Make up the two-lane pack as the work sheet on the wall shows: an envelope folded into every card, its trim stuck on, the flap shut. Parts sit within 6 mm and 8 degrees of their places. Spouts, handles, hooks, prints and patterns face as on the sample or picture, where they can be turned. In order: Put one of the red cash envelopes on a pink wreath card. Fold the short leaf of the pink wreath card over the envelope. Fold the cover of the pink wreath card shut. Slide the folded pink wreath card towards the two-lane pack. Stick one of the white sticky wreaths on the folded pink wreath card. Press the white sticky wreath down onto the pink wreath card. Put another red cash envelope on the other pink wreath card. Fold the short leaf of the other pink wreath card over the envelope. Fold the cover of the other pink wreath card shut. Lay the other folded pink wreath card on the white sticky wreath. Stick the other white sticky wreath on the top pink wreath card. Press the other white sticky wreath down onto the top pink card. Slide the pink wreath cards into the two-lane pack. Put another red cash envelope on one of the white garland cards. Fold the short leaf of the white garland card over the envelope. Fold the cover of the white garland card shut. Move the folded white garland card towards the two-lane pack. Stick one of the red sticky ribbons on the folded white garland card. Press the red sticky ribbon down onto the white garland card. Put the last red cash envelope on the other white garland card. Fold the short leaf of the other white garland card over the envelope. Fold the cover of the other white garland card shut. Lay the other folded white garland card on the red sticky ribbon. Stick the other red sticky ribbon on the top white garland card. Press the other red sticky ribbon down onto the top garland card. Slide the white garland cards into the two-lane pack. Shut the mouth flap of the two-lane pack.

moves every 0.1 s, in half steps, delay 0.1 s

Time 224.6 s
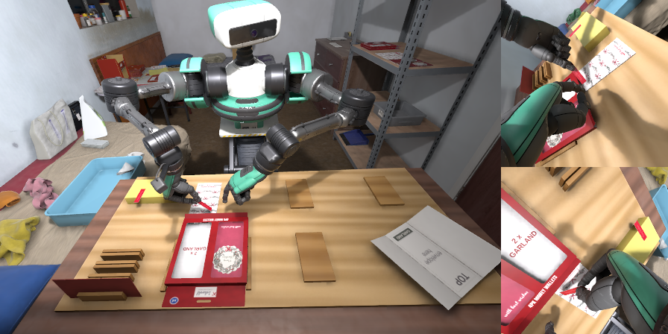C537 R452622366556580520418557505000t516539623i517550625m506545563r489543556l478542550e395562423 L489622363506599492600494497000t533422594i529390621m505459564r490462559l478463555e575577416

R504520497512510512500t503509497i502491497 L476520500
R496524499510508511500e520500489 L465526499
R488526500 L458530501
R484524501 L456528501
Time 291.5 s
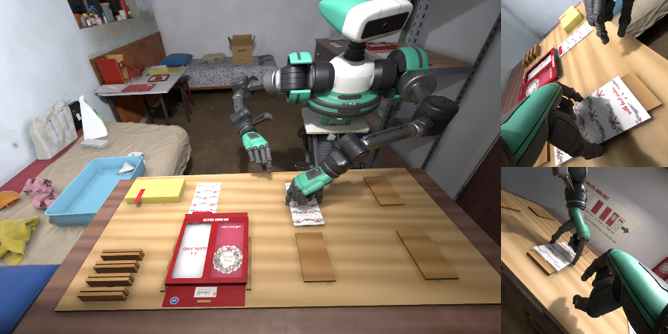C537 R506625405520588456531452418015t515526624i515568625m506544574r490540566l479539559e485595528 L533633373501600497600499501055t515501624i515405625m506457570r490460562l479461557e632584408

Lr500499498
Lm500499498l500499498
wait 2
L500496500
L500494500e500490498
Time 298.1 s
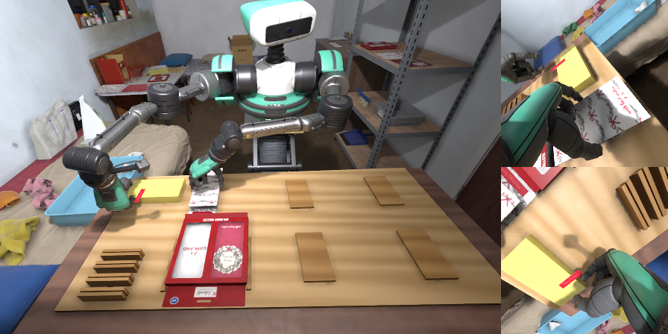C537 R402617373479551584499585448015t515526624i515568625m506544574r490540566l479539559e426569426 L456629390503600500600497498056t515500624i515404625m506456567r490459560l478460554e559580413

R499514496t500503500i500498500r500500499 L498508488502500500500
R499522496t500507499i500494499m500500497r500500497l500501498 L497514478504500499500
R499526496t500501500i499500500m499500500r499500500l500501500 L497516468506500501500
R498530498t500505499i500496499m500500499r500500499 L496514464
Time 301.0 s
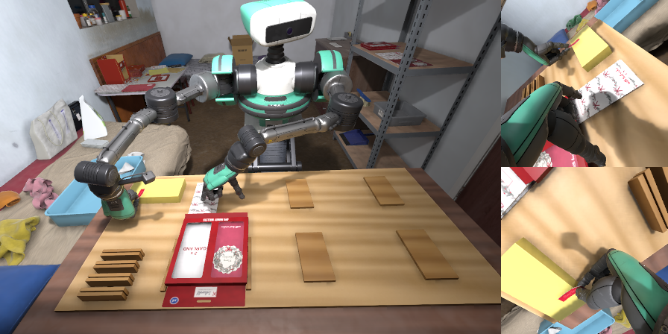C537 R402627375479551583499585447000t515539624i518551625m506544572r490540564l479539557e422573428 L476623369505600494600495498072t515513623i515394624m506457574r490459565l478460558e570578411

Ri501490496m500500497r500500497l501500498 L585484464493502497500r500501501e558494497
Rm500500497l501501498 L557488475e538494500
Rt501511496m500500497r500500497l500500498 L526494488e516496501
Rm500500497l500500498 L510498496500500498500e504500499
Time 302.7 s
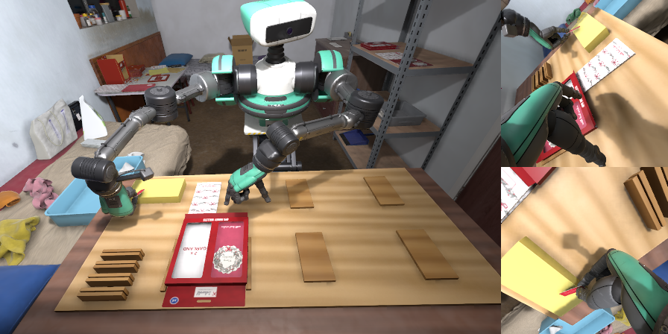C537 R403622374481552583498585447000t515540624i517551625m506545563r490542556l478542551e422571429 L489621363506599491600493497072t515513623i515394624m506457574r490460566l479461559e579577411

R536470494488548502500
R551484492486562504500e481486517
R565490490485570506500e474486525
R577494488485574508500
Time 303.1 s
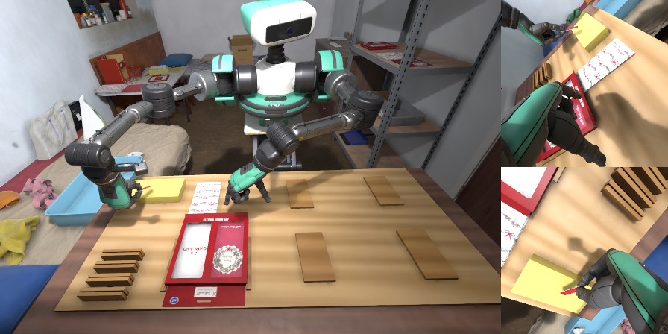C537 R412618373509559580477580444000t515540624i517551625m506545563r490542556l478542551e418568431 L489621363506599491600493497072t515513623i515394624m506457574r490460566l479461559e579578411

R587494488485576510500
R593498487486576512500
R593498489488574514500 L500500500
R589500490490574514500
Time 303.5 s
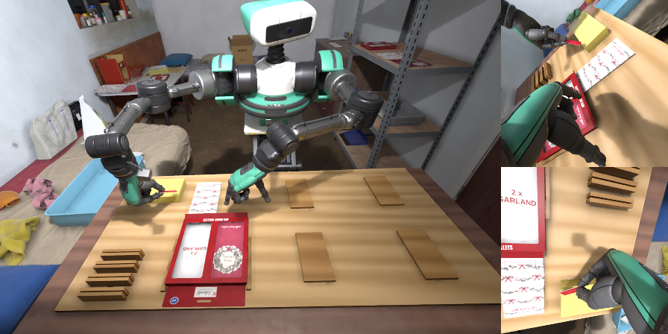C537 R430617370540568561445571456000t515540624i517551625m506545563r490542556l478542551e413568436 L489621363506599491600493497072t515513623i515394624m506457574r490460566l479461559e579577411

R584506491492574515500e497494505
R572510493495574517500e502492500
R560514494496568515500
R544512495498552512500
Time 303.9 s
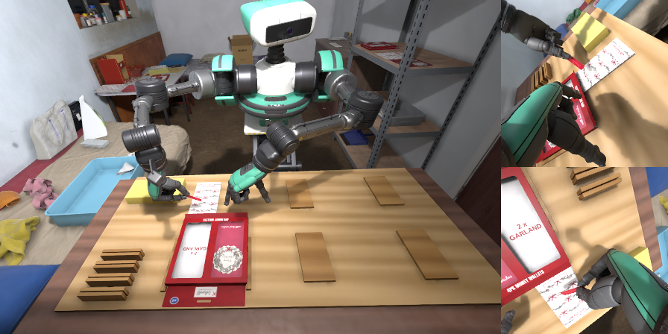C537 R447619367555577532422562487000t515540624i517551625m506545563r490542556l478542551e413567436 L489621363507599491600493497072t515513623i515394624m506457574r490460566l479461559e579577411

R528510498499536508500
R514504500
R504502501500506500500
hold
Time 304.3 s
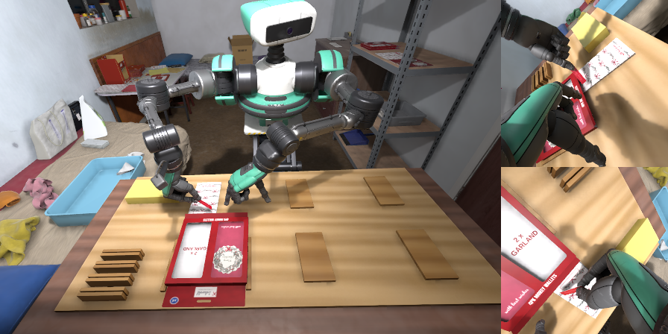C537 R452621366557580520418558503000t515540624i517551625m506545563r490542556l478542551e414567435 L489621363506599491600493497072t515513623i515394624m506457574r490460566l479461559e579577411

R498498500
hold
Lt505497501i501498499m500500502
Lt533476502i503492497m499501515r500501505l500500501
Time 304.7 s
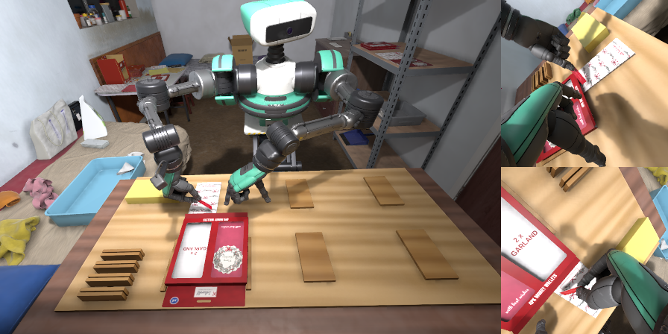C537 R452621366557579520419558503000t515540624i517551625m506545563r490542556l478542551e414567435 L489621363506599491600493497072t515513623i515394624m506457574r490460566l479461559e579577411

Rt503510497r500501500 Lt556446489i506476487m498472545r498491535l499500516
Lt552420469i509470480m498419544r493449554l493479540
Lt516412454i508473479m499399514r492404530l483436537
Lt488434461i505486486m500423486r494411500l481422511
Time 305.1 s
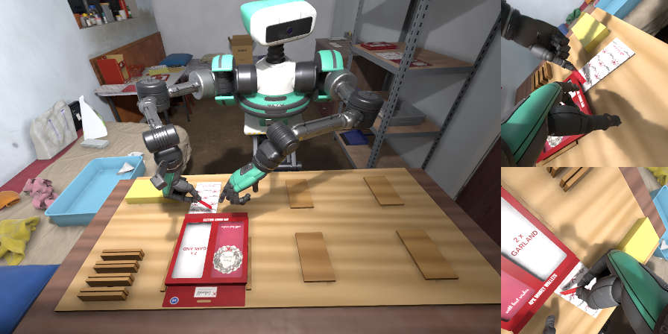C537 R452621366557579520419558503000t515539624i517550625m506545563r490543556l478542551e414567435 L489621363507599491600493497047t578448606i523368608m504405627r486434616l477452590e579577411

Lt478464479r499449482l486443489
Lt487490496i501498498m500493495r501487491l496482490
Lt493501505i502506506m500519511r501507505l499496497
Ri502491496 Lt493511513i503514512m501576514r503554517l503522512
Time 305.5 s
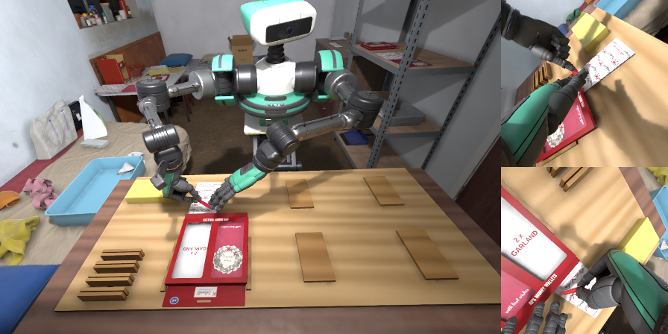C537 R452621366557579520419558503000t515539624i517550625m506545563r490543556l478542551e414567435 L489621363506599491600493497027t559399576i526359601m504353609r483362605l460385592e579577411

Rt502510496 Lt485517516i503521516m501603476r506594490l512562505
Lt478518514i502518512m501579442r507585450l518577473
Rt501509496i501490496 Lt481514508i501511506r503545443l513552452
Rt501508496i501491496 Lt489504499
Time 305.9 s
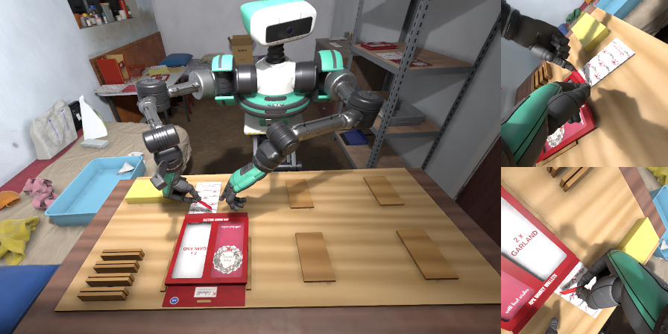C537 R452621366557579520419558503000t516540624i518551625m506545563r490543556l478542551e414567435 L489621363507599491600493497000t539417594i529385620m505460578r489462582l473459584e579577411

Lt497502499i500502500m500499493l503500483
Rt501509497 Lt500502500i500500499r500499494l501499495
R502504500505504503500 L498500500t500503501
R504512499514510510500 L494504499r500499497
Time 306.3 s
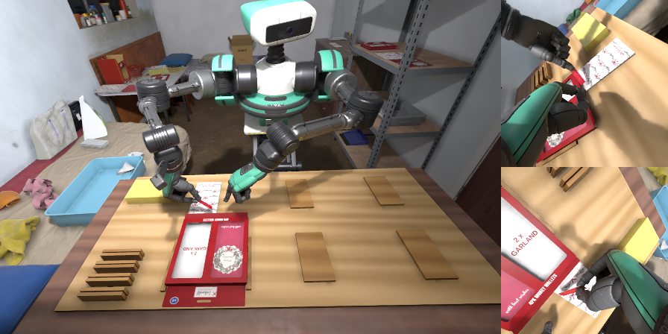C537 R452621366557579520419558503000t516539623i519550625m506545563r490543556l478542551e414567435 L489621363506599491600493497000t533421594i529393624m505460564r490463561l478463555e579577411

R502520500516512514500i500491496 L486512500r500499499
R496526501514508510500 L476520500
R490530500509506507500t502510497i500490496 L465526499
R486532500 L458528501
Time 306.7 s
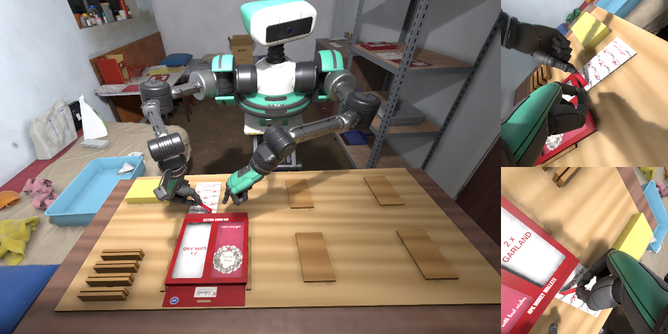C537 R451625366553581524415551514000t515539623i518550625m506545563r490543556l478542551e419569431 L486623363506599491600493497000t533422594i528393624m505460564r490462559l478462555e575579411

R488528500 L456528501
R490522502 L460524500
R496514501 L470520501
L482518501
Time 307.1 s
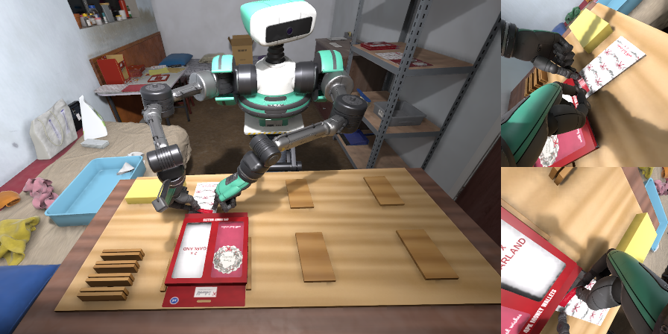C537 R449631366553582524415550516000t515539624i517550625m506545563r490543556l478542551e419571431 L477629362507599491600493497000t533422594i528393624m505460564r490462559l478462555e566581412

L492518501
L500518500
L506516499i500497498
R500500500 L508516499i500497498
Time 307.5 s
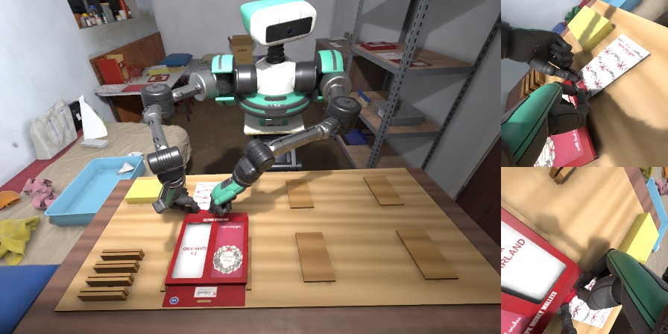C537 R449631366552582524415550515000t515539624i517550625m506545563r490543556l478542551e419571431 L476631363506599491600494497000t533422594i528392623m505460564r490462559l478462555e565583412

L506516499i501497498
Li501498497
hold
Li500499497
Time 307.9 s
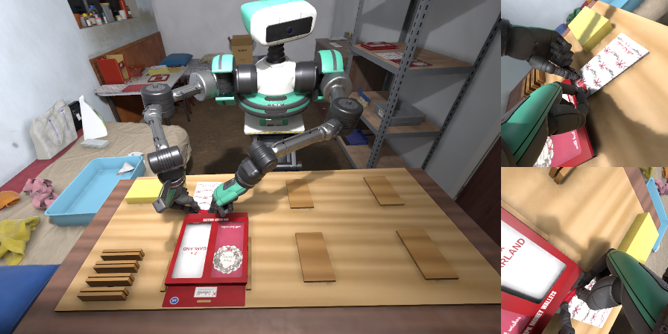C537 R449631366552582524415550515000t515539624i517550625m506545563r490543556l478542551e419571431 L477632362504600491600496497000t533422594i529388621m505460564r490462559l478462555e566584412

Li500501498
Li500499498
Li500502499
Li500503501
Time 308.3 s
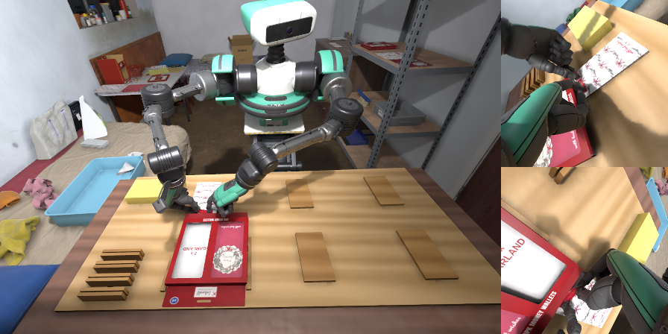C537 R449631366552582524415550515000t515539624i517551625m506545563r490543556l478542551e419571431 L477633362504600491600495497000t533422594i529387617m505460564r490462559l478462555e566584412

R500500498
Li499504503
hold
Li499504503
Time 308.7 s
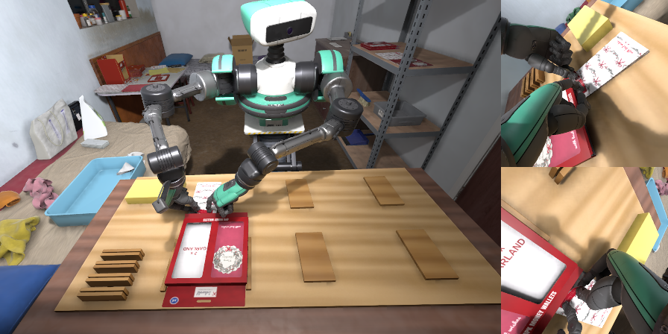C537 R449631366552582524415550515000t515540624i517551625m506545563r490543556l478542551e419571431 L477632362504599491600495497000t533422594i529387618m505460564r490462559l478462555e566584412

Li500505503
Rt501507498i501492497
Rt500503499i500497499
R502500498t500499500i500501500 Li500505503
Rt500499500i500501500
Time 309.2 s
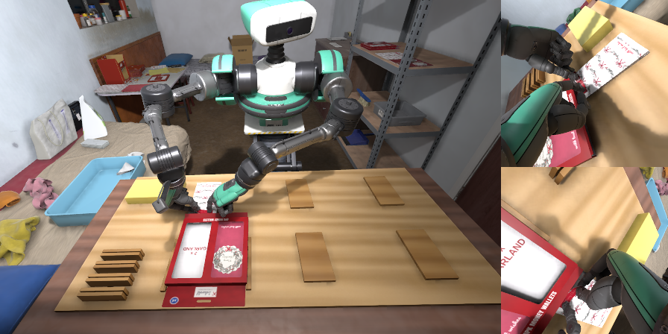C537 R449631366552582524415550515000t515539624i517551625m506545563r490543556l478542551e419571431 L476632362504600491600496497000t533422594i529388619m505460564r490462559l478462555e566584412

R502498498t501498500i500502500 Li499506503
R502498498t501497500i500502500 Li499507503
R504498497t500495500i499507500m500500502r500499501l500499501
R504498499i499509500m500500504r500500503 Li499508503
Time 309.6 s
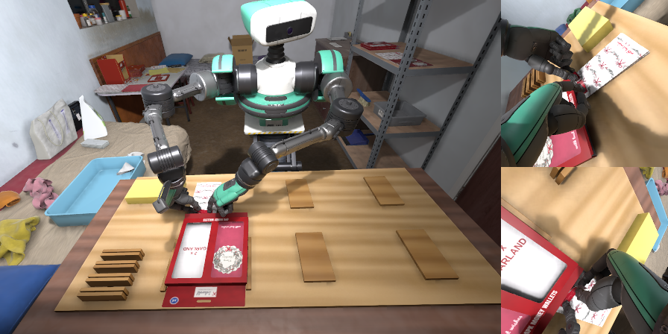C537 R450631366552582524415550515000t516536624i517554625m506545563r490543556l478542551e419571431 L476632362504600491600496497000t533422594i529388621m505460564r490462559l478462555e566584412

Ri499509500m500499504r500498506l501498505
Ri499508500m500499507r500499504l501499504 Li499508503
R496500499m500500504r500498506l501498504
R490500500t500499501i499505501m500501504r500499505l500499504 Li499509503
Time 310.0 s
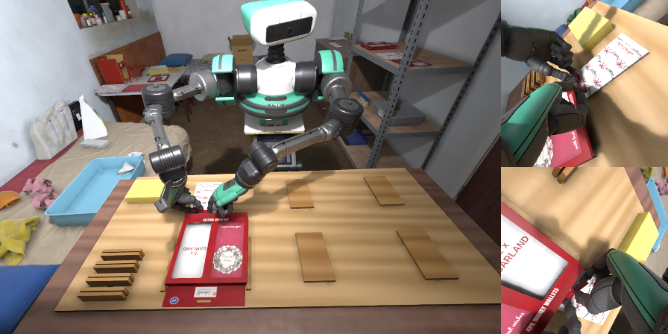C537 R451630366552582524415550515005t515533624i516562625m506544569r490541561l478540555e419571430 L476632362504600491600496497000t533422594i529388621m505460564r490462559l478462555e566584412

R484500499500500500500m500500502r500499503l500500504
R478498500i499503501m500500502r500500502
R478498500i499502501m500500502 Li499510503
R474496500i499501501m500500502e491490509
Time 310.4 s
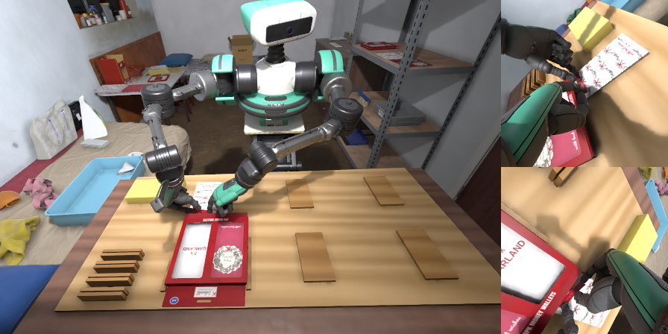C537 R447630366553582524415550515007t515532625i515564625m506544572r490540566l478539559e418571431 L476632363504600491600496497000t533422594i529389621m505460564r490462559l478462555e566584412

R469492499i499499501
R473490498i500498500
R480492499i500496499
R490496500 Li500510503
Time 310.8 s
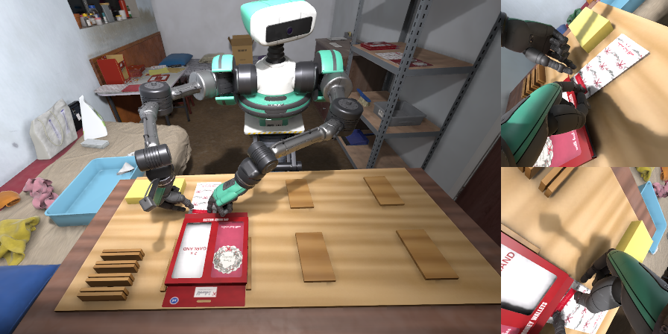C537 R442629366553582524415550515007t515532625i515564626m506544574r490540566l478539559e417569433 L476632363504600491600496497000t533422594i529390621m505460564r490462559l478462555e566584412

Ri500498500
Ri500499500
hold
Li499510504
R494492499t500496500i500505500 L502504502
R482478499t500494500i500507500 L498488500
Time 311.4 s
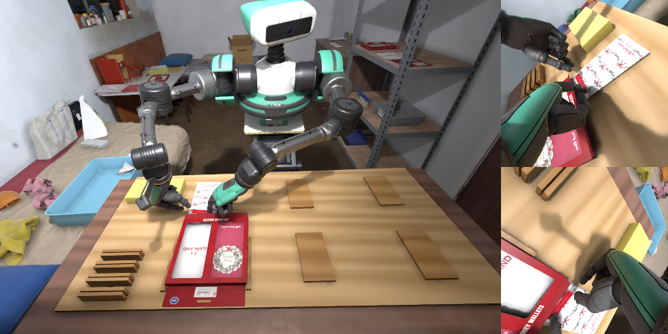C537 R441628366553582524415550515006t515532625i515561626m506544574r490540566l478539559e417569433 L476632362504600491600496497000t533422594i529390622m505460564r490462559l478462555e566584412

R469464497498492500500 L492478501
R465454494496478503500 L486476500i499509502
R472458488493460505500 L480486501i500497499
R489472484489444508500 L474498502i501491497
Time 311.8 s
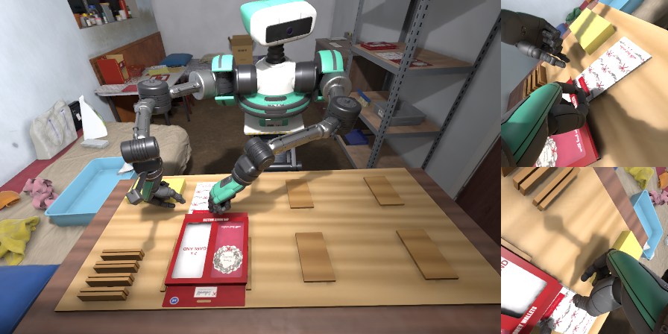C537 R435621365549582528413550506015t515526625i516568626m506544574r490540566l478539559e416566434 L474628362506599491600494497000t533422594i528401625m505460564r490462559l478462555e563581413

R503484479485432510500 L476510502i501492497
R508490476484426511500e497486507 L488520500i501494498e486502502
R508490474483426507500e492486511 L500522500i500497499
R510488472482426503500e490490512 L506518501
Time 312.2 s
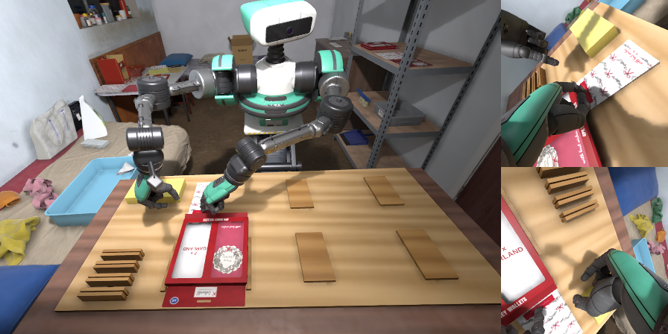C537 R434618361528588538418543461015t515526625i515568626m506544574r490540566l478539559e416564434 L471631362507599491600493497000t533422594i529391622m505460564r490462559l478462555e559581413

R509486470482426501500 L506512501i500499499
R509488470482426501500
R507492470481426497500
R507490470481426495500 L500508500i500503501
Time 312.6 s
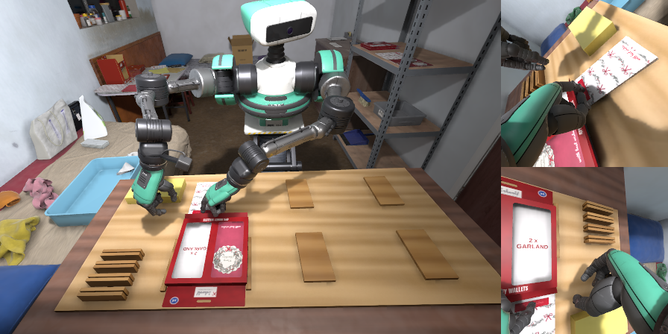C537 R436616355508593537449535422015t515526625i515568626m506544574r490540566l478539559e413564437 L472632362505599491600495497000t533422594i529387620m505460564r490462559l478462555e560582413

R505488471482426491500 L498500500
R505488471484426490500e489506510 L494486501i500504502
R504490473486426488500e491508509 L490478502
R502490477488426486500e496510503 L486476500
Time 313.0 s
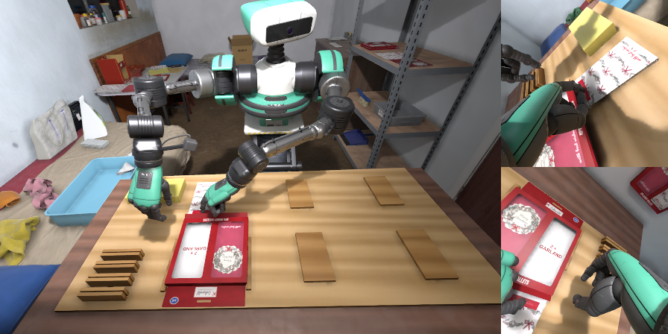C537 R437614349497596527497527404015t515526625i516568626m506544574r490540566l478539559e411565439 L471630362506599491600494497000t533422594i529390621m505460564r490462559l478462555e559581413

R503492481489426484500 L480488501i500499500
R503492483490428485500 L474498502
R502494486492440487500 L478510502
R500496490494456491500 L490520500
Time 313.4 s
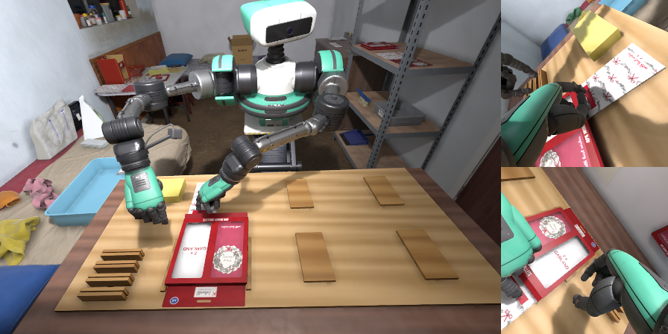C537 R437612344496598518546518413015t515526625i515568626m506544574r490540566l478539559e412569437 L467629363506599491600493497000t533422594i529390622m505460564r490462559l478462555e553580415

R501498496497472494500 L500522500
L506518499
L506512501
hold
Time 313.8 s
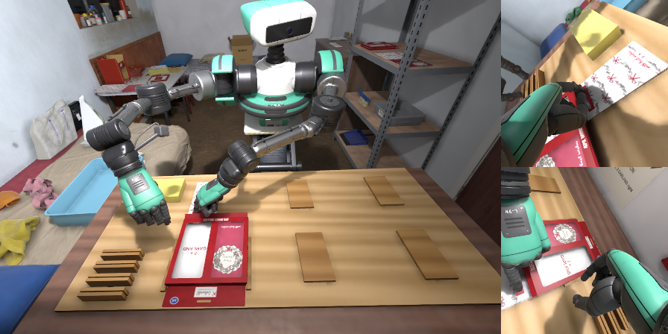C537 R437611343496599515560514422015t515526625i515568626m506544574r490540566l478539559e414570435 L466631362506599491600494497000t533422594i529388621m505460564r490462559l478462555e554582415

hold
Li501503501
L500500500i501504501
L496486501
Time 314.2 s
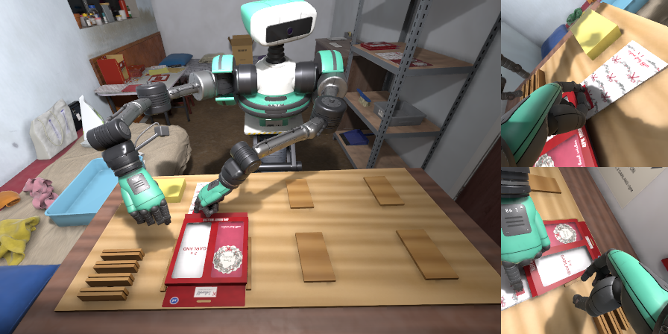C537 R437612343496599516560515421015t515526625i516568626m506544574r490540566l478539559e414570435 L466632363505599491600495497000t533422594i529388621m505460564r490462559l478462555e554582415

L494476503
L497474507497500496500i500502500
L502476526491500497500i499499500
L507476554485502494500e558476483
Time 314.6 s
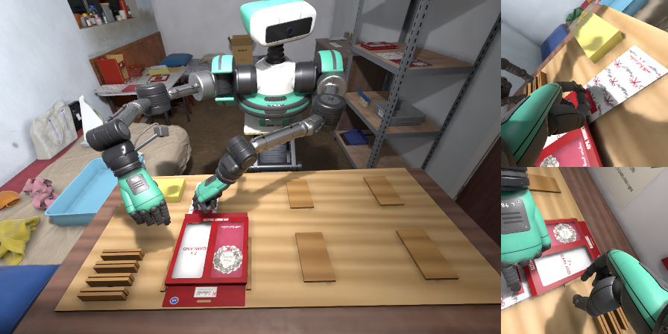C537 R437612343496599516560515421015t515526625i515568626m506544574r490540566l478539559e414570435 L466627364507599489600493498000t533422594i529391621m505460564r490462559l478462555e555580414

L510480588479504493500e576464482
L514488615472504490500
L515496631468504491500
L516500635468504489500
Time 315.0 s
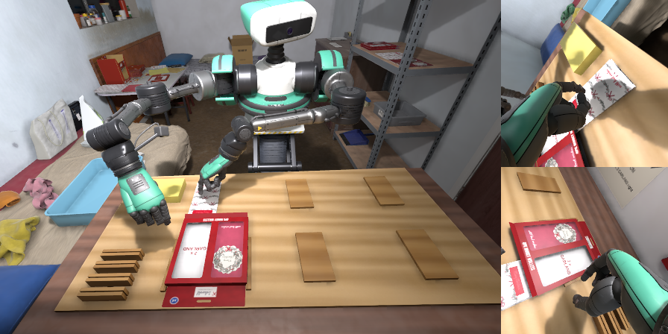C537 R437612343496599516560515421015t515526625i515568626m506544574r490540566l478539559e414570435 L469626384512595470599486497000t533422594i528390622m505460564r490462559l478462555e570571411

L513500619472504490500
L510500588481504493500e494468503
L504500552489502496500e492478503
L502500522
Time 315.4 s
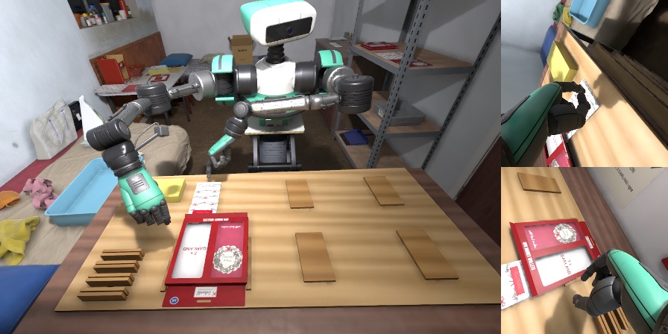C537 R437612343496599516560515421015t515526625i515568626m506544574r490540566l478539559e414570435 L471626401516588456598481498000t533422594i528390622m505460564r490462559l478462555e571565412

hold
hold
hold
L500498502
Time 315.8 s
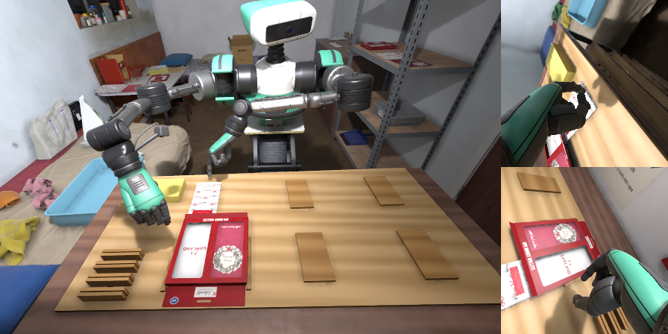C537 R437612343496599516560515421015t515526625i515568626m506544574r490540566l478539559e414570435 L472626402517588456598481498000t533422594i528390622m505460564r490462559l478462555e570565412

hold
hold
R500498502 L500500500
hold
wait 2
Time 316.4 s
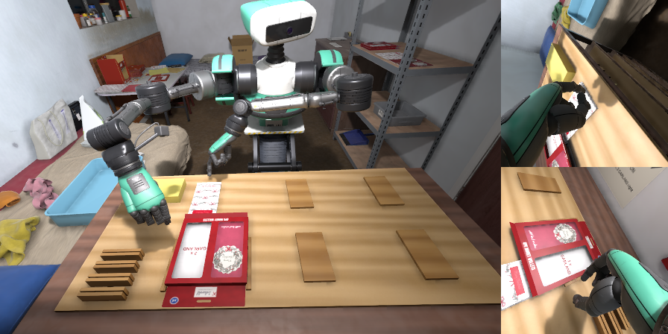C537 R437612344496599516560515421015t515526625i516568626m506544574r490540566l478539559e414570436 L471626402517588456598480498000t533422594i528390622m505460564r490462559l478462555e570565412

Rt503501500i499503500m500499501
Rt526513497i500518500m499500514r500500502l501500501
Rt546532486i502544493m497523542r499506531l500500513
Rt547550470i507562479m496574546r494546554l493519539
Rt523558458i510554473m498603514r493590537l484558539
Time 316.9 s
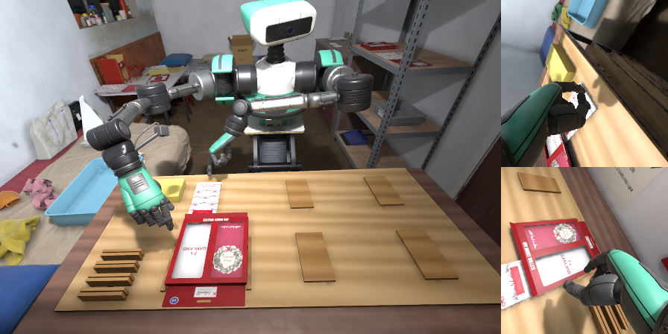C537 R437612344496599516560515421020t561554613i517611620m504568618r489547600l479540577e414570436 L471626402517588456598480498000t533422594i528390622m505460564r490462559l478462555e570565412

Rt495549461i509528482m501581488r494593502l479577514
Rt486529477i505509492r496559478l486559491
Rt491509494i502503497m501512490r500513492l497526487
Rt497497505i502496504m500486510r501495504l501508493
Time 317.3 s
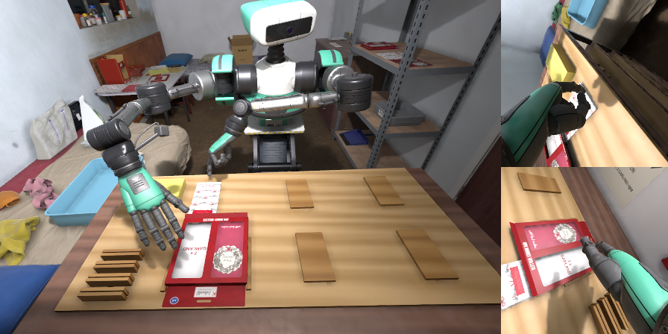C537 R437612343496599516560515421028t559602575i526640601m504649606r483639603l459616592e414570435 L471626402517588456598480498000t533422594i528390622m505460564r490462559l478462555e570565412

Rt494489514i502484514m500427518r503451519l503486508
Rt485483516i503478517m501394484r506410493l511441509
Rt478482513i501476515m501416446r506412454l517421479
Rt482488506m501463446r503451439l514441455
